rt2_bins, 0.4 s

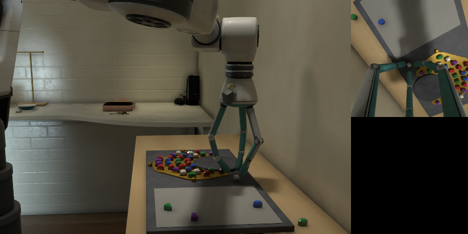R 556 65 43, 0 0 -100, -63 77 0, 25, tips 0 -19 199, 16 10 199, -16 9 199. Base. Camera 468 -741 301, -6 98 -17, 100 6 0

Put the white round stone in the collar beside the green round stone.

0 126 127 118 128 128 141 220 128 127 129 130 129 129 126 129 129 128 128 128
